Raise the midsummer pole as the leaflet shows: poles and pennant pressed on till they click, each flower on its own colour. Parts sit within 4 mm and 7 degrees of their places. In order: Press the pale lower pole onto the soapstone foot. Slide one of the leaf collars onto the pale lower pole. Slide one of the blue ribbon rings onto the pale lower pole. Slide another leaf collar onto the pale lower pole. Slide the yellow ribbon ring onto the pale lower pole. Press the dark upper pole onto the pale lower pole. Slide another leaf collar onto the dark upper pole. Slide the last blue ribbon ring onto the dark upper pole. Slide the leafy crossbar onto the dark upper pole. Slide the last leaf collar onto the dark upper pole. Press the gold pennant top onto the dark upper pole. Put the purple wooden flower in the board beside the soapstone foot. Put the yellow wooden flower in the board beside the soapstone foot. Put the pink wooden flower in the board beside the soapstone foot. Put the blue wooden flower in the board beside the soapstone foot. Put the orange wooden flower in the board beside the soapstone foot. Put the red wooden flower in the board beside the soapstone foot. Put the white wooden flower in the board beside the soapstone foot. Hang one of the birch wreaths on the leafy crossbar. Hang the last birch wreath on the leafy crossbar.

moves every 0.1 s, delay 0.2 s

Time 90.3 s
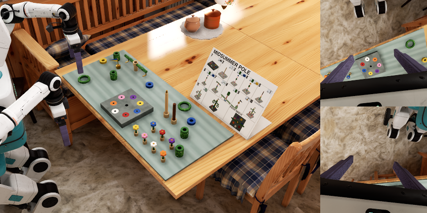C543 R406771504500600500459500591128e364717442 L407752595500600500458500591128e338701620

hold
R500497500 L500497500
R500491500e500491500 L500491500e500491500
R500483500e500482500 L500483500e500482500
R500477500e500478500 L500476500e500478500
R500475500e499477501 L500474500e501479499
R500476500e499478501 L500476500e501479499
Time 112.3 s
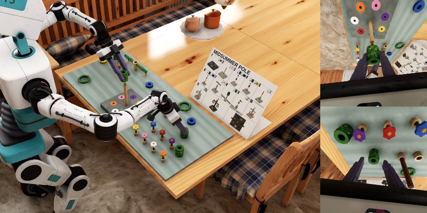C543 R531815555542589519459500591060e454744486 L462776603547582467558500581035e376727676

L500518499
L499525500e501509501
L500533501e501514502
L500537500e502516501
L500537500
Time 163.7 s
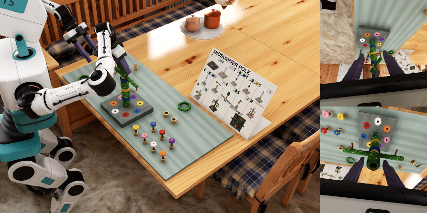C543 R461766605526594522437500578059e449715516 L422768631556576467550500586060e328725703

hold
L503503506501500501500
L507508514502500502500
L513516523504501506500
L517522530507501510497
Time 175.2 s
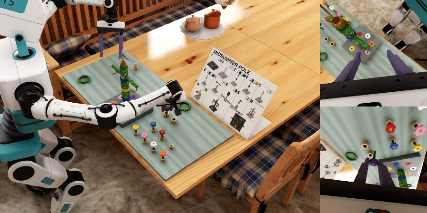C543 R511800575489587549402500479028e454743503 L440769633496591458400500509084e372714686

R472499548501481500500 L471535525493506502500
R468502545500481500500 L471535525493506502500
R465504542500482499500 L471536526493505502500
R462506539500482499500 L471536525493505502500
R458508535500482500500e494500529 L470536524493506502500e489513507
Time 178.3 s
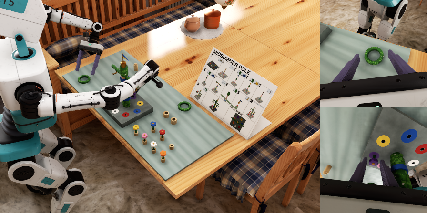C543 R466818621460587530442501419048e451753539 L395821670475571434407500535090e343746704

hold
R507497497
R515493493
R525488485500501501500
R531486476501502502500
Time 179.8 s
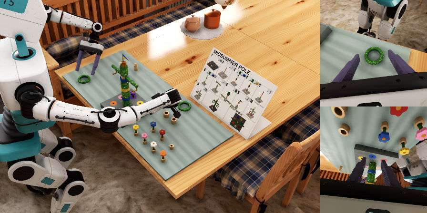C543 R486808576453573550428502431048e454754506 L395821670475571434406500535090e343746704

R487506461504504505500e483505461
R486510472502502503500e486505472
R488512484501501502500e490504482
R491510493
R494507498
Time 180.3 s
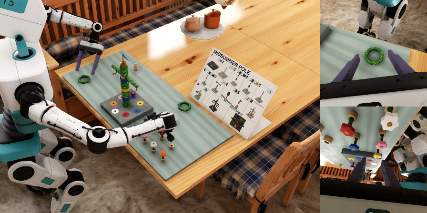C543 R479811555453564560422501438048e445757480 L395821670475571434406500535090e343746704

hold
hold
hold
R497506504
R494511509
R492514511
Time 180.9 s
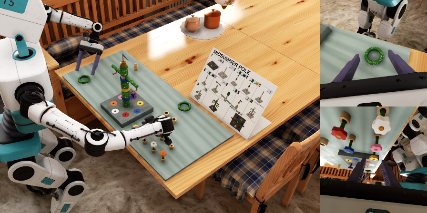C543 R478813554452564560422500437048e444758479 L395821670475571434407500535090e343746704

R492513510500500500475
R494509507
R497505505
hold
hold
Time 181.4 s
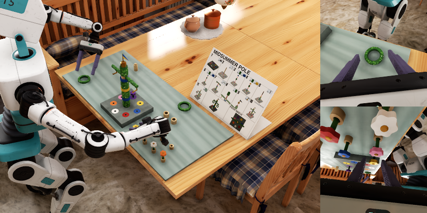C543 R474819559452564560422500437048e444761480 L395821670475571434407500535090e343746704

hold
hold
R500500500
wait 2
R500492500
R500484500
R501481500
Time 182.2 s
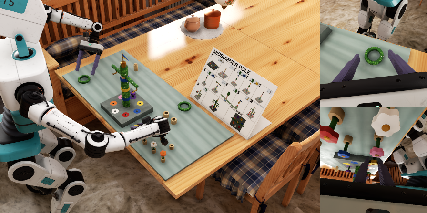C543 R474818559452564560422500437029e444761480 L395821670475571434407500535090e343746704

R502481503
R508482513
R514484526
R515488539e516494534
R513490548500500499500
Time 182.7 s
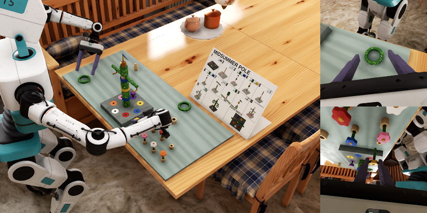C543 R476809563452564560422500437029e445758481 L395821670475571434407500535090e343746704

R509492552
R504494553
R498497554
R494499552501501499500e504499531
R492502546e502499526
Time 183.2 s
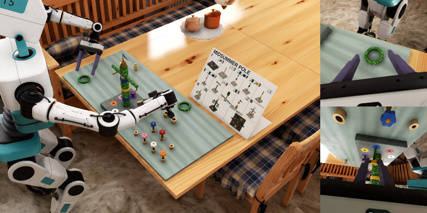C543 R480804593452564559422500437029e453757507 L395821670475571434407500536090e343746704

R492505536
R494507522
R497507510
R499504503
hold
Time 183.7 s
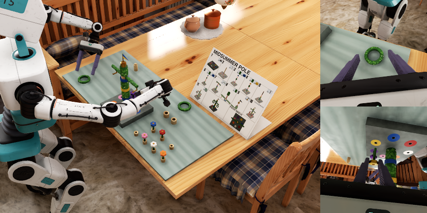C543 R476807609453564560422501437029e454758517 L395821670475571434407500535090e343746704

hold
hold
R500506499
R500512499
R500519500
R500521500
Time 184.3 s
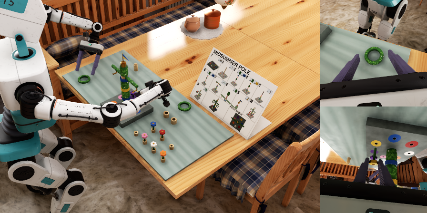C543 R476808609453564560422501438029e454759517 L395821670475571434407500535090e343746704

R500518500
R501513500
R500507500
hold
hold
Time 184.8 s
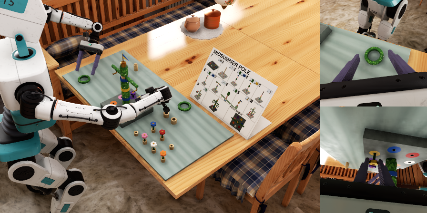C543 R476818609453564560422501437029e452764519 L395821670475571434407500535090e343746704

R500501500499500500519
hold
hold
hold
hold
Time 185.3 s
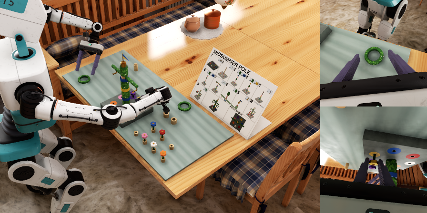C543 R476818609453564560422501438029e453763520 L395821670475571434406500535090e343746704

hold
R500499500
hold
hold
hold
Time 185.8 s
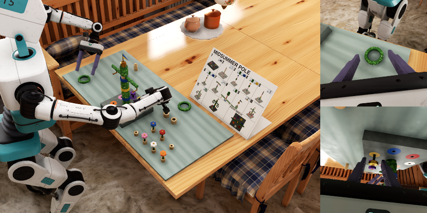C543 R476818609453565560422501438048e453763520 L395821670475571434407500535090e343746704

hold
R504496495500501500500
R508491487500503500500
R511487474499508499500e502490464
R512485463497513499500
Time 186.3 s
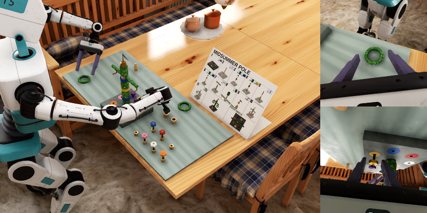C543 R478817608454565561421501439048e453763519 L395821670475571434407500535090e343746704

R510485454497516500500
R507487451496517500500
R504491449496517500500e480486440
R502492449496517499500
R501494448496517500500
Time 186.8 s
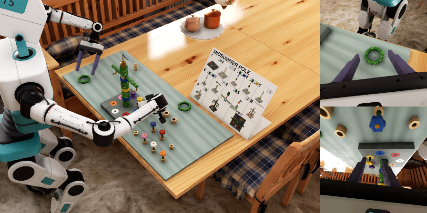C543 R483810585472569567407500462048e450758491 L395821670475571434406500535090e343746704

R502496448496517500500
R502499448496517500500
R502501449497517499500
R502505452497515499500
R502508458497512500500
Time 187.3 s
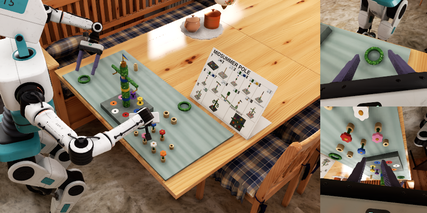C543 R484808557496574567400499495048e434751463 L395821670475571434406500535090e343746704

R502510471498507500500
R501509483499503500500
R500506493
hold
hold
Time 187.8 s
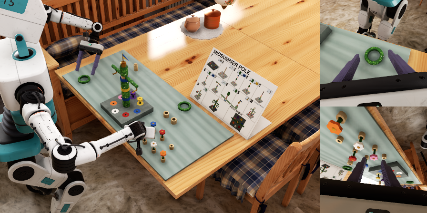C543 R485812540507576564401500511048e421748452 L395821670475571434406500535090e343746704

R500500500
R501501501
R501507505
R501513509
R501516511
R501515511500500500476
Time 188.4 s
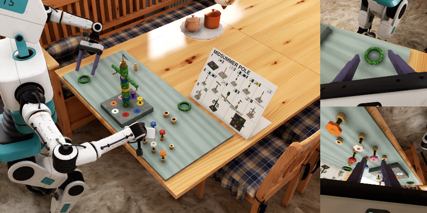C543 R486814542507576564401500511048e422749453 L395821670475571434407500535090e343746704

R501511508e507500505
R501506505
R501502502
hold
hold
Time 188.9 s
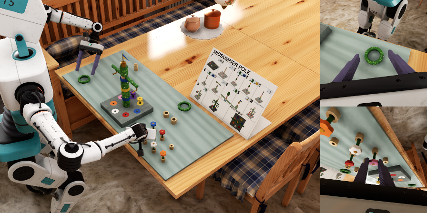C543 R486819546507576564401500511028e425750456 L395821670475571434407500535090e343746704

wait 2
R500493500
R499483500
R498469502
R494460504
R487457510
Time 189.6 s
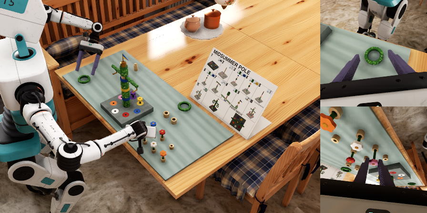C543 R486814546507577564401500511028e425749455 L395821670475571434407500535090e343746704

R480458517
R474462524
R470467529500502501500
R468472532500506500500
R468476534500511500500
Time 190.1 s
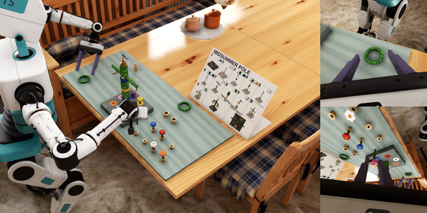C543 R476792555508577564401501512028e423746453 L395821670475571434407500535090e343746704

R469480536501515500500
R470485537501517501500e521492519
R471489539500518501500e533489531
R472493540500519501500e541488546
R474497542501519500500e544487559
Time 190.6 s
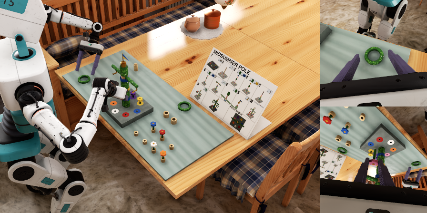C543 R459781573524577559407501536028e429743459 L395821670475571434407500536090e343746704

R476501543501519500500e543487574
R480506544501519500500e536487586
R484512545501519500500
R490519544500519500500
R497525542500518500500
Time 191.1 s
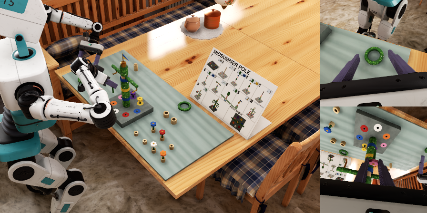C543 R445783599545577546428502569028e453735504 L395821670475571434407500536090e343746704

R506531538501518500500
R513535532501517500500e493518552
R518536525501514500500e494518534
R519534517501510500500e495516521
R514527509500505501500e497515509
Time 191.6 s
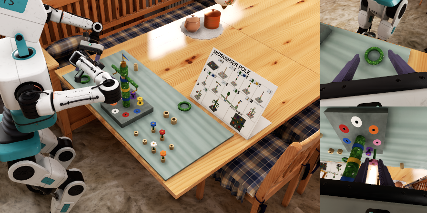C543 R448797617557576530452502588028e453740534 L395821670475571434407500535090e343745704

R508517504500501501500e499510502
R503508501
hold
R500500500500500500500
R500500499500501500500
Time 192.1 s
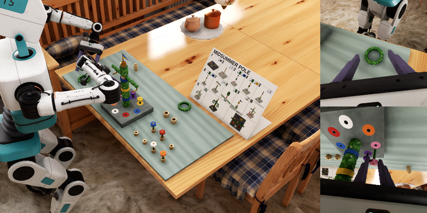C543 R453808621559576526458502591028e452747539 L395821670475571434407500535090e343746704

hold
hold
R500506500
R500512500
R500518500
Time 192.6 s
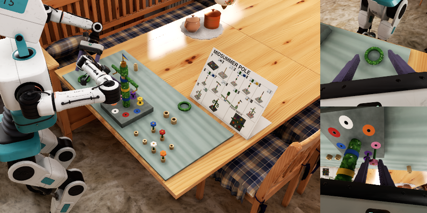C543 R453808621559576526459502591028e451747539 L395821670475571434407500535090e343746704

R500520500
R500518500
R500513500
R500507500
hold
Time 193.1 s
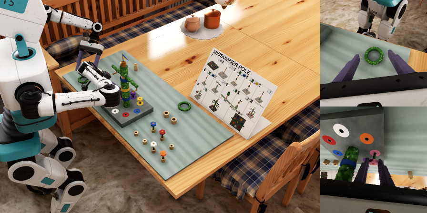C543 R453817621559576525459502591028e451752540 L395821670475571434407500535090e343746704

hold
R500501500500500500520
hold
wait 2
R500501500
hold
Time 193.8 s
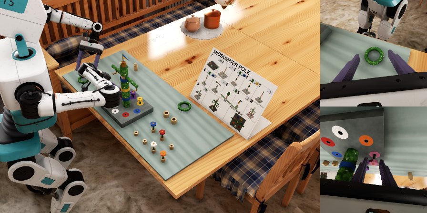C543 R453818621559576526459502591048e451753540 L395821670475571434407500535090e343746704

hold
hold
R493500496
R486501491e500497501
R481500483500498499500e502497495
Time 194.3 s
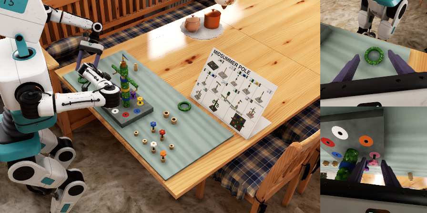C543 R453818621559576526459502591048e451753540 L395821670475571434407500535090e343746704

R480498476501497499500
R486496468501497499500
R495493463501497498500
R507491459501497498500e508488456
R518491456501496498500e506486440
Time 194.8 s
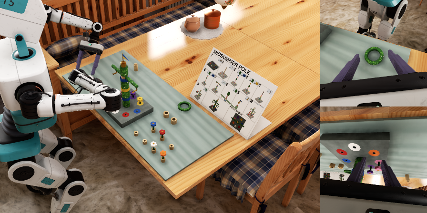C543 R444817608560575530455501589048e452753534 L395821670475571434406500535090e343746704

R526491456502495497500e500484430
R530492458502495497500
R534493461502496497500
R536495462501496497500
R539497464501495497500
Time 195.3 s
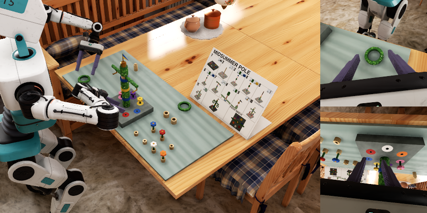C543 R459812583560570538447500585048e451745493 L395821670475571434406500535090e343746704

R541498466502495498500e464494442
R543500468502496498500e466495454
R542502470502496497500e470500466
R539504476502496498500e478502478
R533503482501497498500e487500487
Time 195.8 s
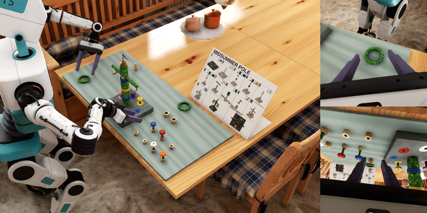C543 R479811566560566545440500580048e437743467 L395821670475571434406500535090e343746704

R522503491
R512502498
hold
R501500501
hold
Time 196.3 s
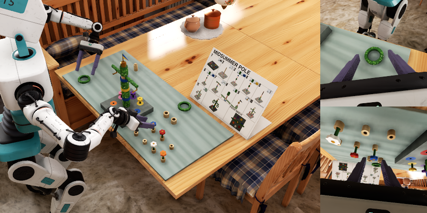C543 R492813560560564548437500578048e431743460 L395821670475571434406500535090e343746704

hold
R505505504
R509511507
R510514509
R509513508501500500475
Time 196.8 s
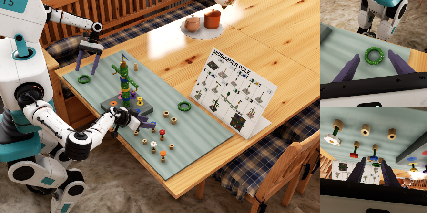C543 R493814562560564548437501578048e432743462 L395821670475571434407500535090e343746704

R507509506
R505505503500500500500
hold
hold
hold
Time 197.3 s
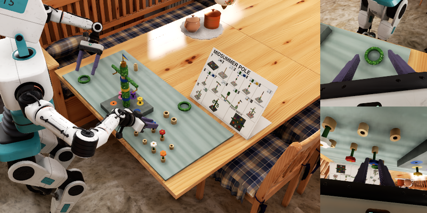C543 R497819565560564548437500578029e437745467 L395821670475571434407500536090e343746704

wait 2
R500493500
R500486500
R499481501
R497480502e498489499
R490481508
R480484516
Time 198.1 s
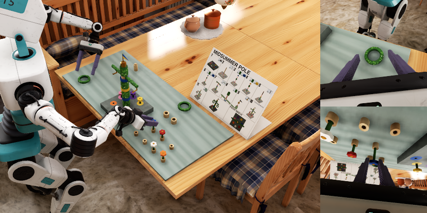C543 R497813565560564548437500578029e436742465 L395821670475571434407500535090e343746704

R472486525
R468488534
R469491540e524496534
R473495542e526494542
R480499538
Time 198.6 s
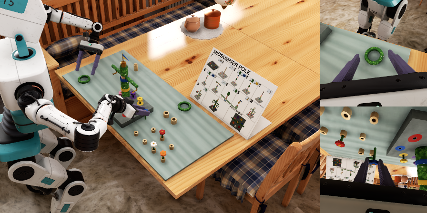C543 R483805578560564548437500578029e443740476 L395821670475571434407500536090e343746704

R487504531500499501500
R493508519
R497508508
R499505502
hold
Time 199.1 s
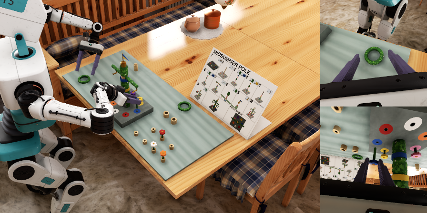C543 R475806593559565548437500578029e450740490 L395821670475571434407500535090e343745704

hold
R500506500501500500500
R500512501501500499500
R500518501
R500520501e502509504
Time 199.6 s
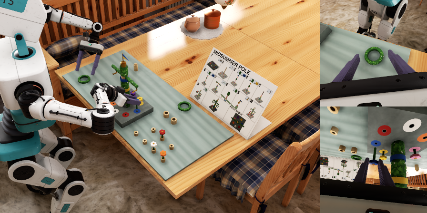C543 R475808594559564549437499577029e451742491 L395821670475571434407500535090e343745704

R500518500
R500514500
hold
R500502500
hold
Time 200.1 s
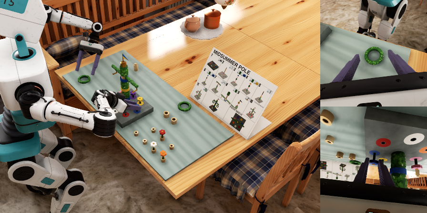C543 R475818594559564549437500577029e451747493 L395821670475571434407500535090e343746704

hold
R500501499500500500519
hold
hold
hold
hold
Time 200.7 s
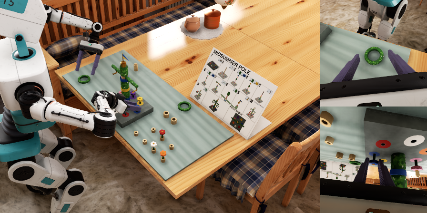C543 R475818594560563549436500577032e451748493 L395821670475571434406500535090e343746704

hold
hold
hold
R496495496
R491490490
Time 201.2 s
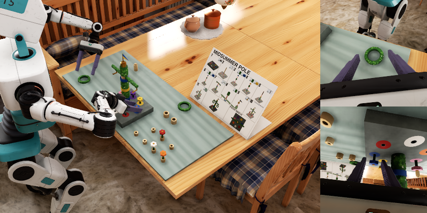C543 R475818594560564549437500577048e451748493 L395821670475571434407500535090e343746704

R491486481500501501500
R495484471500502502500
R504486459499506503500e482485463 Le499500500
R512488451497509505500
R518491448496511507500
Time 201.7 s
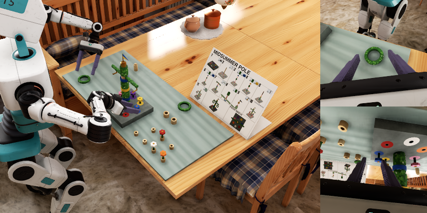C543 R472812583560565547439499579048e448745484 L395821670475571434406500535090e343746704

R522494447496512508500
R524496447497512508500
R525497448497512507500e475496474
R526498448496512507500
R527499449496512508500
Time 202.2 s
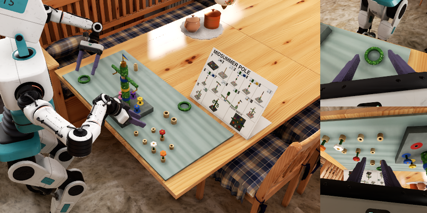C543 R483808555558575531457496590048e434740463 L395821670475571434406500535090e343746704

R527501449496512508500
R527502450496512507500
R525504454496511506500
R523506459497509505500
R516508471498505503500
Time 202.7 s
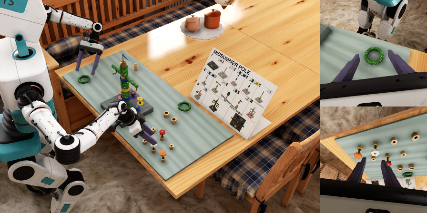C543 R499808525551585512479499598048e424740455 L395821670475571434406500535090e343746704

R509508483499503501500
R505505493
hold
hold
hold
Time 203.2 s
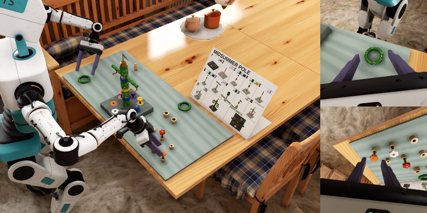C543 R505811517549587508485500599048e424741454 L395821670475571434407500535090e343746704

R503508501
R507515501
R508518501e508498507
R508516502500500500476
R506511502
R503507500
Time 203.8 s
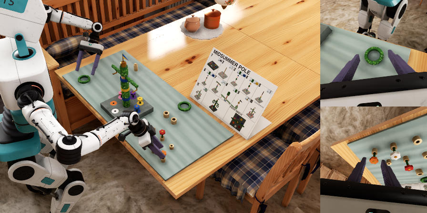C543 R507817517549587508485500599048e427740457 L395821670475571434407500535090e343746704

R502503500
hold
hold
hold
hold
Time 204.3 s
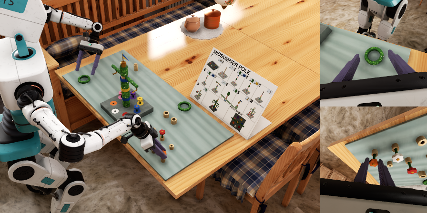C543 R509820517549587508485500599029e428741458 L395821670475571434407500535090e343746704

R500492500
R499482501500499500500
R498471502
R495466505500498500500
R488467512500495500500
R479471520500492500500
